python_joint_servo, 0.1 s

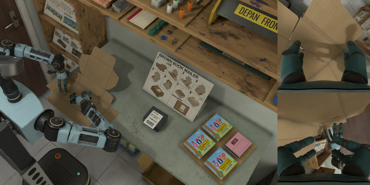R joints 65 59 -101 127 21 -13 -38, 400 -10 101, 37 81 -46, -85 49 19, 39, tips 19 -28 112, 19 28 112, -19 28 112, -19 -28 112. L joints 79 48 -99 108 -103 76 101, 435 177 39, 0 1 -100, 77 64 0, 112, tips 19 66 131, 19 -66 131, -19 -66 131, -19 66 131. Torso joints 776. Base. Camera -183 -880 1541, 48 33 -82, 61 -79 4
right.servo_j([1.126, 1.032, -1.769, 2.216, 0.372, -0.220, -0.658])
right.gripper.move(0.039)
right.move_thumb(0.019, -0.028, 0.112)
right.move_index(0.019, 0.028, 0.112)
right.move_middle(-0.019, 0.028, 0.112)
right.move_ring(-0.019, -0.028, 0.112)
left.servo_j([1.378, 0.836, -1.730, 1.876, -1.794, 1.330, 1.768])
left.gripper.move(0.112)
left.move_thumb(0.019, 0.066, 0.131)
left.move_index(0.019, -0.066, 0.131)
left.move_middle(-0.019, -0.066, 0.131)
left.move_ring(-0.019, 0.066, 0.131)
torso.move(0.776)
base.move(0.000, 0.000, 0.000)

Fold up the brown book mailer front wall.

right.servo_j([1.254, 0.904, -1.884, 2.328, 0.415, -0.582, -0.765])
right.gripper.move(0.040)
left.servo_j([1.370, 0.778, -1.718, 1.843, -1.796, 1.333, 2.054])
left.gripper.move(0.111)
left.move_thumb(0.019, 0.067, 0.131)
left.move_middle(-0.019, -0.067, 0.131)
